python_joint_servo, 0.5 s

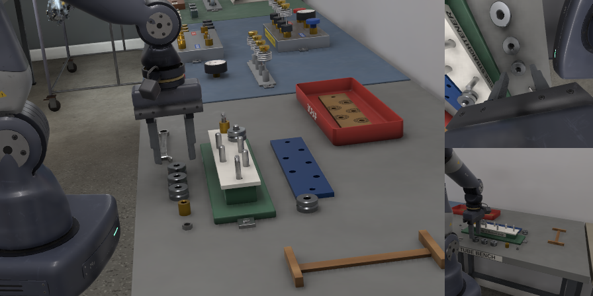R joints -20 3 120 0 57 -86, 302 87 39, 1 0 -100, -96 -27 -1, 46. Torso joints 399. Base. Camera 620 -1034 454, -19 92 -34, 98 17 -9
arm.servo_j([-0.342, 0.051, 2.092, 0.001, 0.989, -1.499])
arm.gripper.move(0.046)
torso.move(0.399)
base.move(0.000, 0.000, 0.000)

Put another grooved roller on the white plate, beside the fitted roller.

arm.servo_j([-0.343, 0.057, 2.088, 0.001, 0.988, -1.498])
